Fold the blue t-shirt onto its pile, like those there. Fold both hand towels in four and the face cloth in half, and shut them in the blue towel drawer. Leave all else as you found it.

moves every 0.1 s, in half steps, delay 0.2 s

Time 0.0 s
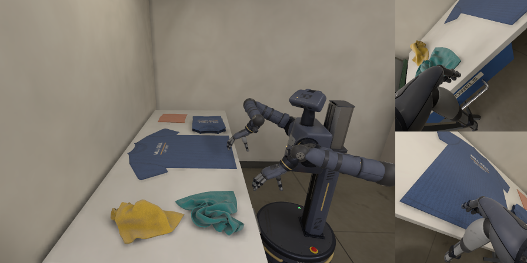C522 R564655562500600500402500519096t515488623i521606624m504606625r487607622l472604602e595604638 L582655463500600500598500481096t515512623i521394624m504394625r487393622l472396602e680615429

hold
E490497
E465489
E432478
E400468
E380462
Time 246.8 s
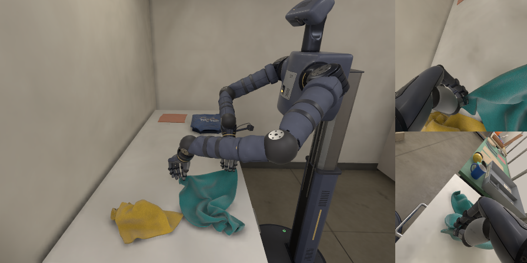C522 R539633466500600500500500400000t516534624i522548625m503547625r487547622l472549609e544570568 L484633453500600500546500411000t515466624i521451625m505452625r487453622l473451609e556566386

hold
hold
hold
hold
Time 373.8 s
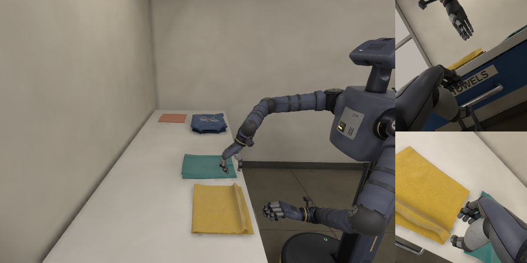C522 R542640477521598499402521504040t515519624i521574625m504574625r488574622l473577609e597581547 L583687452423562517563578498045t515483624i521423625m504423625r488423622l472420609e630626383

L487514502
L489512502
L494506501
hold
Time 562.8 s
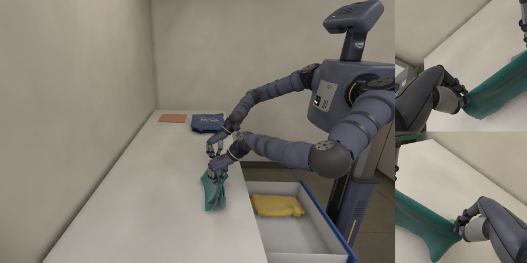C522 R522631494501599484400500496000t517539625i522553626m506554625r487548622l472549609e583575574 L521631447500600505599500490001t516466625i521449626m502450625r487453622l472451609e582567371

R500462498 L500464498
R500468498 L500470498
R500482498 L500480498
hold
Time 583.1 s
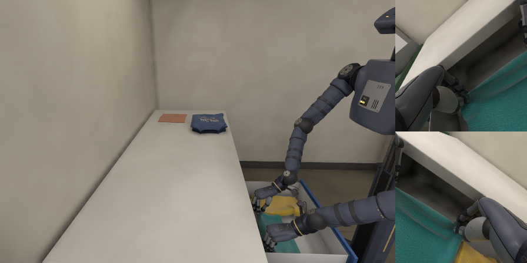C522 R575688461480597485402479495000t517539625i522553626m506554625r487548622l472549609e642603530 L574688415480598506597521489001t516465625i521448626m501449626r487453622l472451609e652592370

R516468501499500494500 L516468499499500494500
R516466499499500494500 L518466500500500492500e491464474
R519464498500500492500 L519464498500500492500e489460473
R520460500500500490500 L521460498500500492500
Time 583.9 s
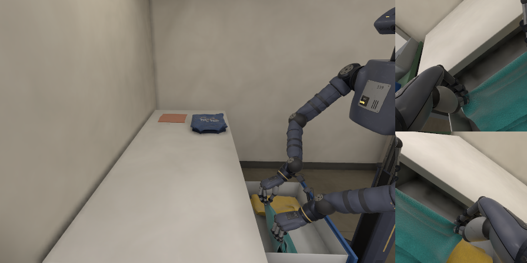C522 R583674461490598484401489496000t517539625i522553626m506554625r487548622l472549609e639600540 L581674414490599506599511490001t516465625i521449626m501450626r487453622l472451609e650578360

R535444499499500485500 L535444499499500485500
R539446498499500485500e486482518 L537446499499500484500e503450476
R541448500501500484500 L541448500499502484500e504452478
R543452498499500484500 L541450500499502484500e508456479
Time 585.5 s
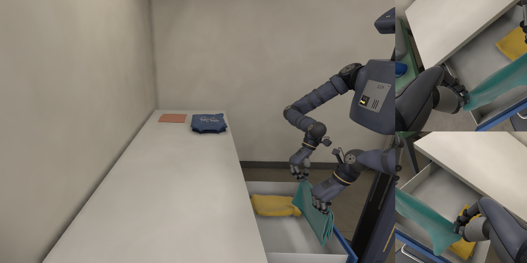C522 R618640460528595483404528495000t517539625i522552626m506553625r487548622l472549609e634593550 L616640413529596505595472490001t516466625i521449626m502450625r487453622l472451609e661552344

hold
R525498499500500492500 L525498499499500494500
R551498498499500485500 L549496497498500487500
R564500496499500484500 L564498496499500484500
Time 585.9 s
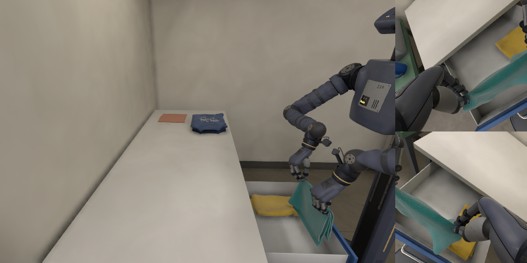C522 R619640460528594483404528495000t517539625i522552626m506553625r487548622l472549609e635593550 L617640413529595505595471490001t516466625i521449626m502450625r487453622l472451609e661551343

R566500497499500484500 L568500497499500484500
R566502497499500484500e511514496 L565502499499500484500
R562504498501500486500 L562504498501500486500e518494493
R558504497500500488500 L557504499500500488500e516492493
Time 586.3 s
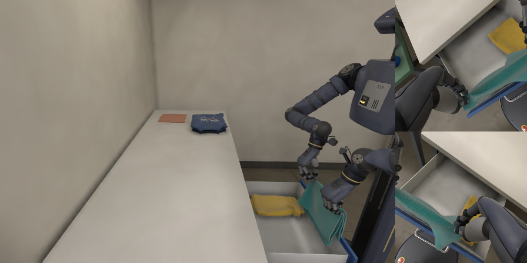C522 R633640459540590482408539495000t517539625i522552626m506553625r487548622l472549609e638597550 L631640412540592504591461490001t516466625i521449626m502451625r487453622l472451609e666551341

R553504498500500492500 L553504498500500492500i496528485
R549504499499500494500 L549504498499500494500
R543506498 L543506498
R537508497 L537508499t505452472
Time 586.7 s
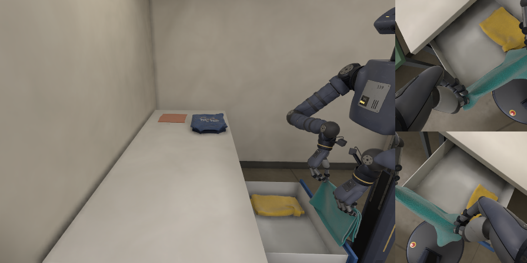C522 R645641459546587482411546495000t517539625i522552626m506553625r487548622l472549609e641600549 L643641412547588504588454490001t517466625i522449626m502451625r487453622l472451609e670550340

R535510499 L535510501
R533512500 L533512500
R529512500 L529514500
R525514499 L525514499
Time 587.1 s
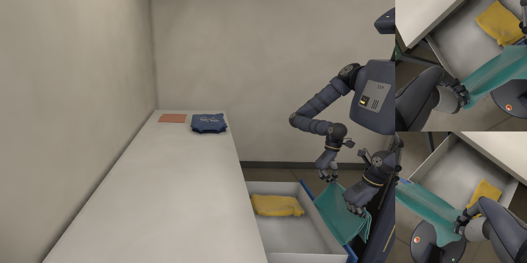C522 R653642458547586482412547495000t517539625i522552626m506553625r487548622l472549609e645603548 L651642412547588504588453490001t517466625i522450626m502451625r487453622l472451609e673551339

R520514500 L520514500
R516514501 L516514499
R510514500 L512514500
R508514500 L508512500
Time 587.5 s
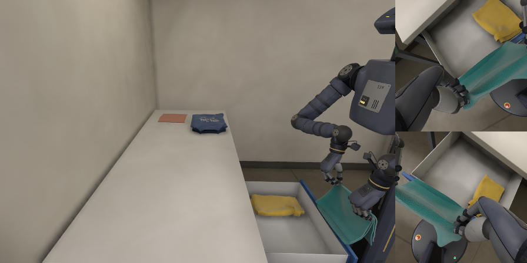C522 R658645458547586482412547495000t517539625i522552626m506553625r487548622l472549609e647605547 L656645412547588504588453490001t517466625i522450626m502451625r487453622l472451609e674552339

R508512500500500502500 L506512499
R506512499 L506512499500500502500
R506512501500500502500e500500500 L506512501
R506514501502500502500 L506512501500500502500
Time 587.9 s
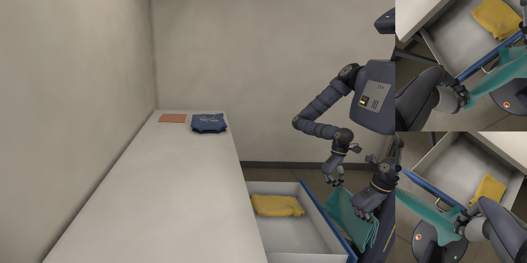C522 R660648458547587482412546495000t517539625i522552626m506553625r487548622l472549609e648606547 L658648412548588504588453490001t517466625i522450626m502451625r487453622l472451609e674553339

R504512501502500502500 L504512501500500502500
R504512499500500502500 L504512501501500504500
R504512499500500502500 L504512501
R502512500499500504500 L504512499500500502500
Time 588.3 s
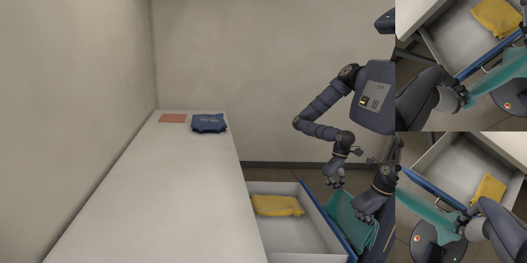C522 R661651458545588483411545495000t517539625i522552626m506553625r487548622l472549609e649606547 L659651412546589504589455490001t517466625i522450626m502451625r487453622l472451609e674554340

R502510500 L502510498500500502500
R500510502500500502500 L500510500500500502500
R500508500502500502500 L500508500500500502500
L500504500500500502500
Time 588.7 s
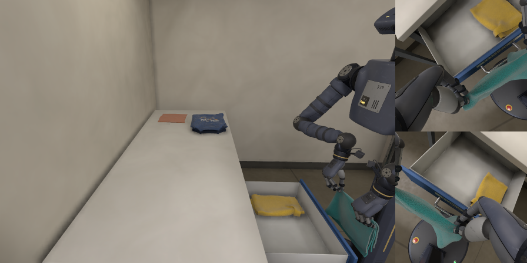C522 R661654458543588482410543495000t517539625i522552626m506553625r487548622l472549609e650607548 L659654411544590504590457490001t517466625i522449626m502451625r487453622l472451609e674556340

L500502500
hold
hold
R500500502
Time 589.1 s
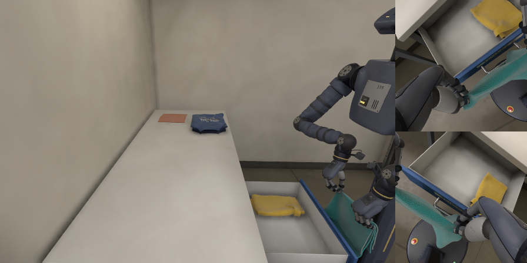C522 R661655458542589483409542495000t517539625i522552626m506553625r487548622l472549609e650607547 L659655411543590504590458490001t517466625i522449626m502451625r487453622l472451609e673556340

hold
hold
hold
hold
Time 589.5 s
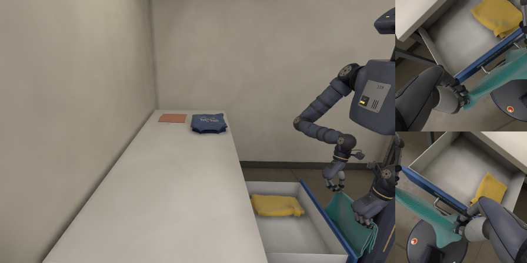C522 R661655458542589483409542495000t517539625i522552626m506553625r487548622l472549609e650607547 L659655412543590504590458490001t517466625i522449626m502451625r487453622l472451609e673556340

R500500500
hold
hold
hold
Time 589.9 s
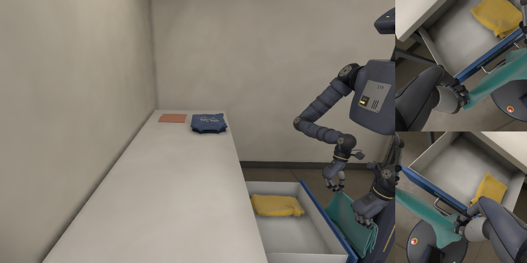C522 R661655458542589483409542495000t517539625i522552626m506553625r487548622l472549609e650607547 L659655412543590504590458490001t517466625i522449626m502451625r487453622l472451609e673556340

hold
hold
hold
hold
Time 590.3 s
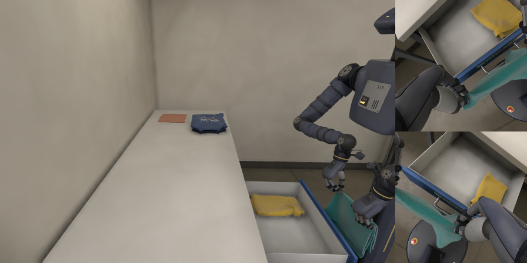C522 R661655458542589483409542495000t517539625i522552626m506553625r487548622l472549609e650607547 L659655412543590504590458490001t517466625i522449626m502451625r487453622l472451609e673556340

hold
hold
hold
hold
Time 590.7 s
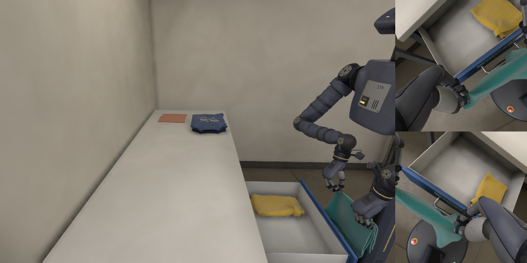C522 R661655458542589483409542495000t517539625i522552626m506553625r487548622l472549609e650607547 L659655412543590504590458490001t517466625i522449626m502451625r487453622l472451609e673556340

hold
hold
hold
hold
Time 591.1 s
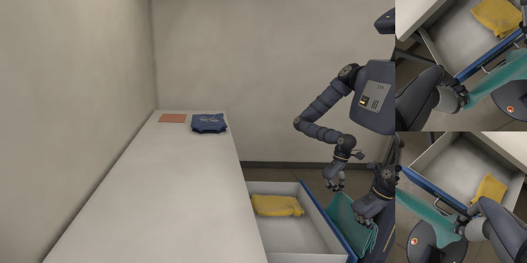C522 R661655458542589483409542495000t517539625i522552626m506553625r487548622l472549609e650607547 L659655412543590504590458490001t517466625i522449626m502451625r487453622l472451609e673556340

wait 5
R498502500 L498502500
R496506501500500502500 L496506499500500502500
R494508501 L494508501
R494508501499500504500 L494508501501500504500
R492508500 L492508500501502504500
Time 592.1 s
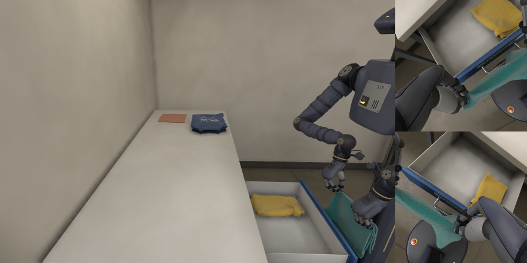C522 R661655458541589483409541495000t517539625i522552626m506553625r487548622l472549609e650607548 L659655411542591504590458490001t517466625i522449626m502451625r487453622l472451609e673557340

R489510502499500504500 L490508500499502504500
R487510502501500504500 L487508502499500504500
R485510501501500504500 L485510501501500504500
R484510501499500506500 L484512499501500506500e491504504
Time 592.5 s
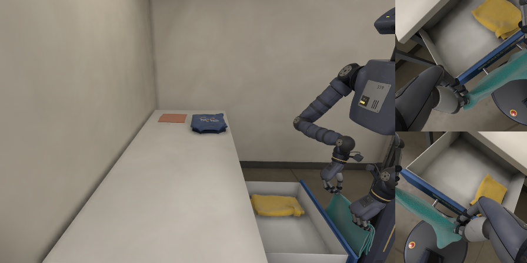C522 R659658458539590482408539495000t517539625i522552626m506553625r487548622l472549609e650607548 L657657412540592504591461489001t517466625i522449626m502451625r487453622l472451609e672558341

R482512500499500506500 L484512501499500506500e487506506
R481512502501500506500 L481510502501500506500e491508506
R477512502501500506500 L479512502500500508500e491508504
R473512501500500508500 L473512501500500508500
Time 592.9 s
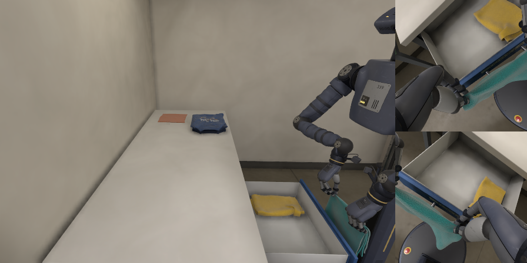C522 R655660458535592483406535495000t517539625i522552626m506553625r487548622l472549609e650606548 L653660412536593504593465489001t517466625i522449626m502451625r487453622l472451609e670559342

R469512502500500510500 L469512500500500508500
R465512501500500510500e487492502 L465512501500500510500
R463512503500500510500 L463512501500500512500
R461514502500500510500 L459512502500500512500
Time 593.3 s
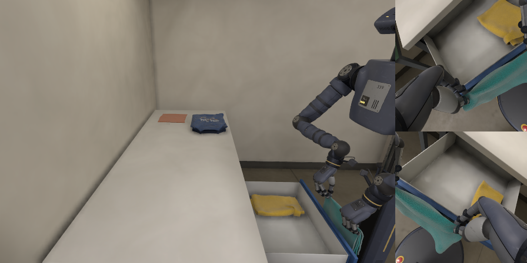C522 R649663458529594483404529495000t517539625i522552626m506553625r487548622l472549609e648605549 L647663412530595504595470489001t517466625i522449626m502451625r487453622l472451609e668561343

R459516502500500512500 L459514502500500510500
R459516500500500512500 L461516502500500510500
R461516502502500513500 L461518502502500513500
R461518502500500512500e491494496 L459520500502500513500
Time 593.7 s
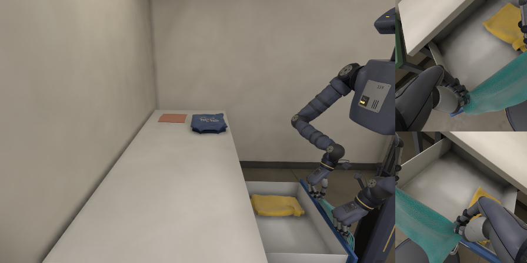C522 R639666459522596483402521495000t517539625i522552626m506554625r487548622l472549609e647604549 L638666412522597504597478489001t517466625i522449626m502450625r487453622l472451609e665564345

R459520502500500512500 L459518502500500512500
R459520502500500512500 L459520502500500512500
R459522502502500513500 L459522502500500512500e483518515
R459524502502502513500 L459524502502498513500
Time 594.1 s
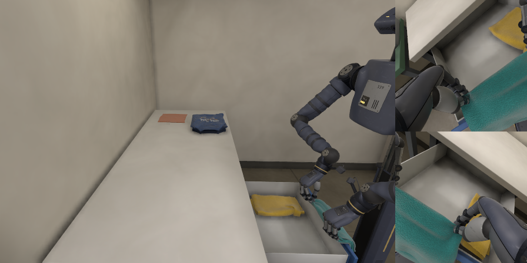C522 R631670459513598483401513495000t517539625i522553626m506554625r487548622l472549609e646604548 L629670413514599505598487489001t517466625i522449626m502450626r487453622l472451609e663568348

R459526502500500510500 L459524502502498513500
R461528502500500510500 L461528501500500512500
R463526501500500510500 L465528501500500510500
R478518500e498498491 L477518502501500506500
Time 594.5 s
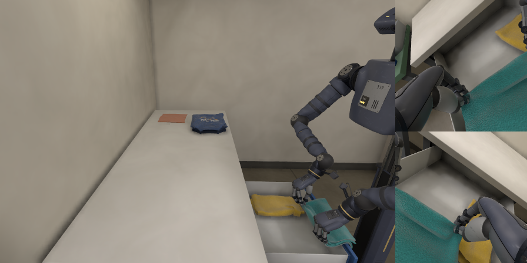C522 R621676460506599484400505495000t517539625i522553626m506554625r487548622l472549609e646604546 L620676413505600505599496489001t517465625i522449626m502450626r487453622l472451609e660573351

R492506500499500504500e496496497
hold
hold
hold
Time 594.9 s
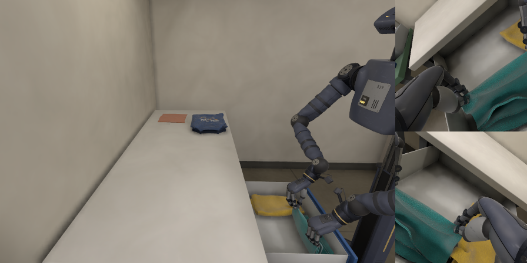C522 R617679459502599484400501495000t517539625i522553626m506554625r487548622l472549609e645604545 L615679413502600506599499489001t517465625i522449626m502450626r487453622l472451609e659575353

hold
hold
R485512501501500504500 L484512501499500504500
R469524502500500508500 L467524502500500508500
R461528502500500510500 L461528502500500510500
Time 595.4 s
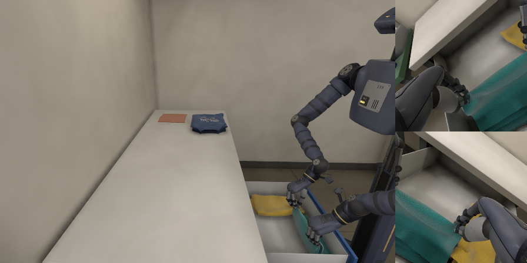C522 R617679459501599484400500495000t517539625i522553626m506554625r487548622l472549609e645604544 L615679413501600505599499489001t517465625i522449626m502450626r487453622l472451609e659576353

R461524502500500510500 L461526501500500510500e488522520
R461520501500500510500 L461520502500500510500
R461518501500500510500 L463518503500500510500
R463516503500500512500e496500481 L463516501500500512500
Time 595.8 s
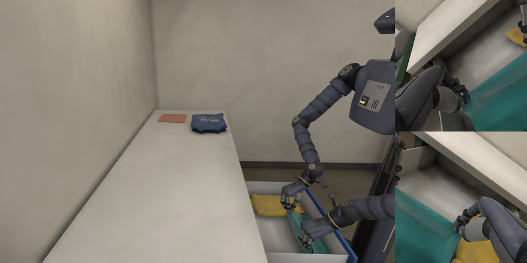C522 R608685460494599484400493495000t517539625i522553626m506554625r487548622l472549609e646605541 L606685413494600506599507489001t517465625i522449626m502450626r487453622l472451609e656581358

R463516503500500512500 L463516501502500513500
R463514501500500510500 L463514501502500511500
R465512501500500510500 L465512501500500510500
R467510502502500511500 L467510502500500510500
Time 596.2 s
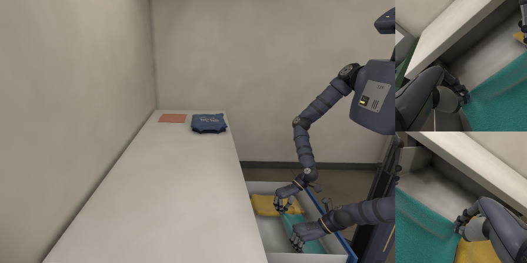C522 R600689460487598484401486495000t517540625i522553626m506554625r487548622l472549609e645605537 L598688414486599506598515489001t517465625i522449626m502450626r487453622l472451609e656586362

R469508502502500511500 L469508502500500510500
R471508502500500512500 L471508502500500510500e492514519
R471508502500502512500 L471506502500498512500
R471506500500500510500 L469506500500498512500
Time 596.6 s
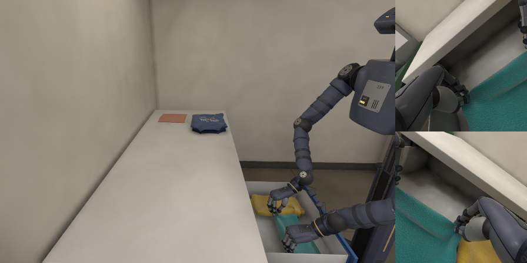C522 R592691461479597485403478495000t517540625i522553626m506554625r487548622l472549609e646606534 L591691414479598506597521489001t517465625i522448626m502450626r487453622l472451609e655589365

R473506501500500510500 L473508501500500510500
R473506501500500510500 L473506501500500510500
R473506501500500510500 L473506501500500510500
R473506501500500508500 L473506501500500508500
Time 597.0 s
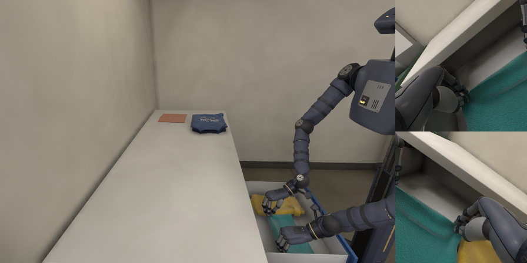C522 R586692461472595485404471495000t517540625i522553626m506554626r487548622l472549609e646606529 L584692415471596506595529489001t517465625i522448626m502450626r487453622l472451609e655593369

R475506501500500508500 L475506501500500508500
R477506502500500508500 L477506502500500508500
R477506502500500508500 L479506502500500508500
R477504502500500508500 L480506500500500508500
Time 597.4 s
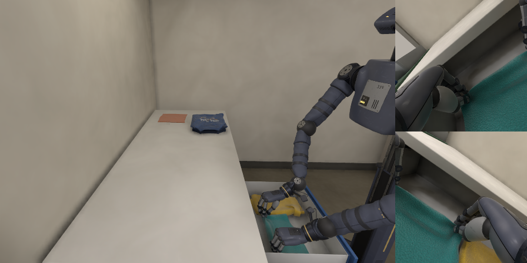C522 R580694461466593485406465495000t517540625i522553627m506554626r487548622l472549609e647606524 L578693415465594507593535489001t517465625i522448626m502450626r487453622l472451609e654596374

R480504500500500508500 L480506500501500506500
R482504500500502508500 L480504500501500506500
R484504501501500506500e512504470 L481502502501498506500
R484504501501500506500e514504470 L484504501499498506500
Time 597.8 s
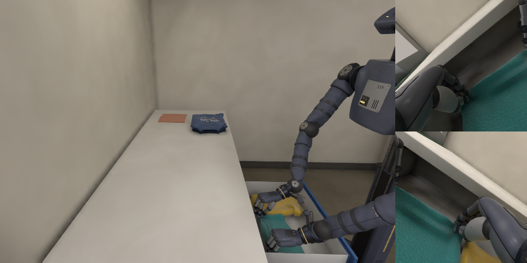C522 R575695461461591485409460495000t517540625i522553627m506554626r487548622l472549609e648606518 L574695415461592507591540489001t517465625i522448626m502450626r487453622l472451609e653598378

R485506503e510500469 L485504501499500506500
R492502500499500504500 L490502500
hold
hold
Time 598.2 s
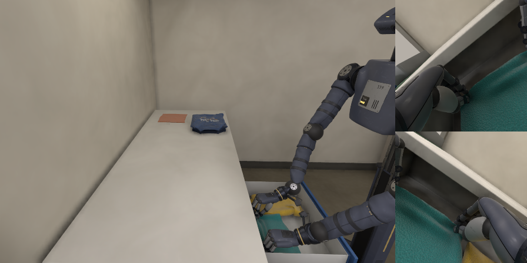C522 R572696461458590486410457495000t517540625i522553627m506554626r487548622l472549609e650606512 L570695415457590507589544489000t517464625i522448626m502450626r487453622l472451609e652600381

hold
R500500500500500498500t504541476i496473487m499489494r500501500l500502500 L502500500500500498500t504458477i496526487m503511494r500498500l500498501
R502500500501500496500t501520490i498489495m498499497r500508500l499509501 Lt501477490i498507497m502500497r500491501l498491501
Rt498494498i499509499m498511499r499519500l499519501 L502500498500500498500t499502498i499490499m501488499r499480502l499482501
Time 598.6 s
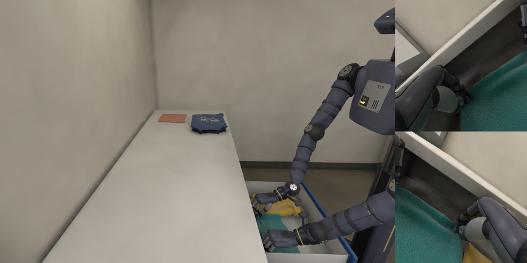C522 R572696461458589486410457495000t517540625i522554627m506554626r487548622l472549609e650606512 L570695415457590507590543489001t517465625i522448626m501450626r487453621l472450609e652600381

R502500502500500498500t498485499i499515499m498514500r499520500l500520500 L504500501500500498500t498511500i499485500m502482500r500484501l500480500
R502500500501500496500t498482500i499517499m499514501r501514500l501514499 L504500501501500496500t498514500i500481499m502483500r501491499l502487499
R502500500i499512499m500507501 Lt498512501i500488499m502490500r501493499l501494499
R502500500498500498500t500495501i500503500m500502500 L502502498498500498500t500505500i500497499m501497500r500495499l501498500
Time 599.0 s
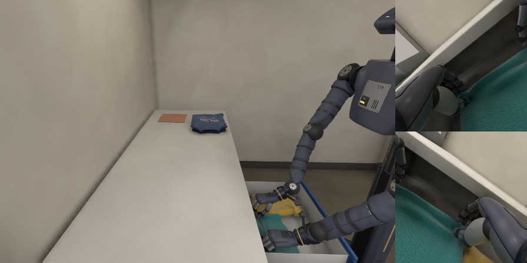C522 R572696461460591486409459495024t515528624i521567626m504568625r487568622l472570610e649606514 L571696415459591507590541490024t515472624i521433626m503433625r487435622l472430610e652599380

R504500501499500496500 L504502499499500496500t500501500m500501500
R504500501t500501501m500499500 Li500502500
R504500501500500498500i500499500 L502500498500500498500
R502500500501500496500 L504500499501500496500
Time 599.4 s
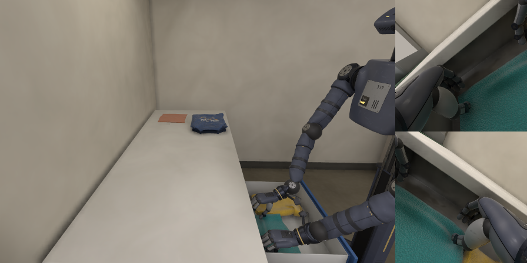C522 R573696461462591486408461495031t515524625i521570626m504570625r488569622l472572609e649606516 L571696415461592507591539489031t515476624i521430625m504430625r487430621l473428610e652599380

R502500500 Lt500500501
hold
R502502500t500500499
Lt500501500
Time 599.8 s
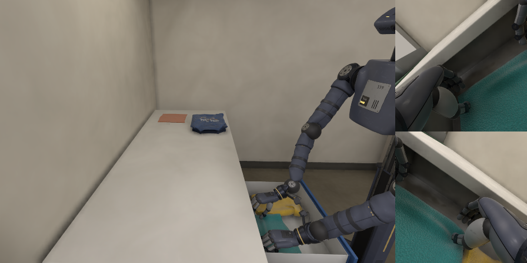C522 R573696461464592486407463495030t515525625i521570626m504569625r488569622l472572609e649606517 L572696415463593507592538490030t515475625i521430625m504431625r487430621l473428610e652598379

Rt500499499
Rt500495500i500502500m500503500r500503500l500503500 Lt500505500i500497500m500497500r500497500l500497500
R500498500
R500496500t500495500i500502500 L500498500t500505500i500498500
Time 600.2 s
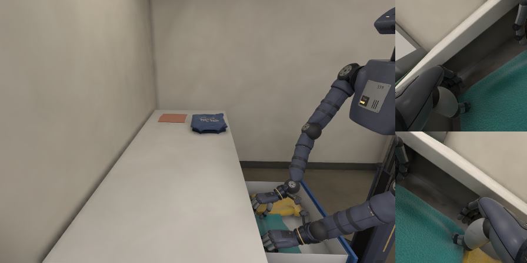C522 R573696461464592486407463495031t515524624i521570626m504570625r488570622l472572609e649606517 L572696415463593507592538490031t515476625i521430625m504430625r487430621l473428610e652598379

R500494500 L502496500498500500500
R500494500t500497500 L502494500
R502492500500500498500t500499501 L502492500500500498500e493490493
R502492500t500501501 L500490500500500498500
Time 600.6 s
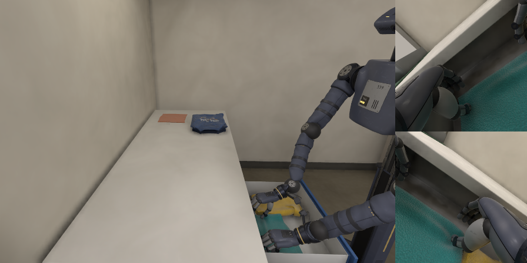C522 R573695461464592486407463495038t515520624i521572626m504572625r488572622l472575609e648607518 L572695415463593506592537489037t515480624i521428625m504428625r487427622l473425610e652598378

R502490498498500498500 L500488500t500499500
R504488501t500502500 L504488501500500498500
R504484501500500498500 L502484498498500498500t500498500
R504482499500500498500 L504482501498500498500
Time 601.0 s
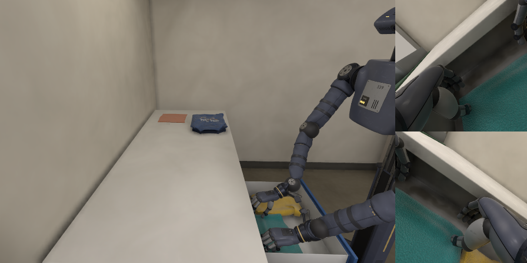C522 R574693461465593486407464495037t515521625i521572626m504572625r488572622l472575609e648607522 L572693415464593507593536489037t515480624i521428625m504428625r487427622l473425610e651596376

R504480499498500498500 L504482501501500496500
R504480501499500496500 L502480500501500496500
R504478501 L504476501499500496500
R506474499501500494500 L508474500499500494500
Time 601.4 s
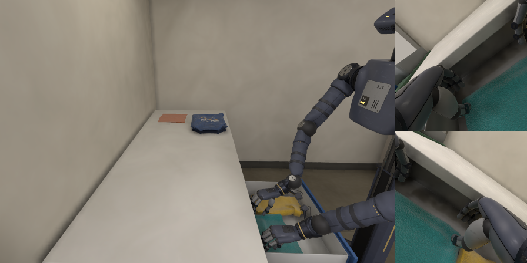C522 R575689461467593486406466495036t515521625i521572626m504572625r488572622l472575609e647606526 L573690415466594507593534489036t515479624i521428625m504428625r487427622l473425610e651594373

R508470502500500492500 L508470502499500494500
R510466502500500492500 L508466502500500492500
R512464502500500492500 L511462504500500490500
R512460502500500490500e483486533 L511460504500500490500e487460475
